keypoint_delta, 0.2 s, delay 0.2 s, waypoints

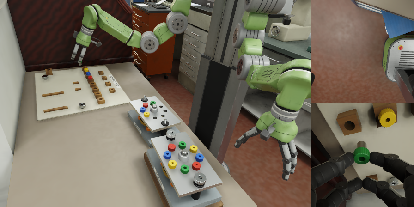R -393 436 1094, -41 91 -9, 20 0 -98, 16, tips 18 -16 146, 18 16 146, -18 7 143, -18 -7 143. L 349 446 450, 0 100 0, -64 0 77, 126, tips 18 74 147, 18 -74 147, -18 -74 147, -18 74 147. Base. Camera 520, 4 53 84, 100 -7 0

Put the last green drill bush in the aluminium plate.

R568489420504500496494500526t500512495i500483493m500492496r500507496 L501500500499500499499501499 B500500500
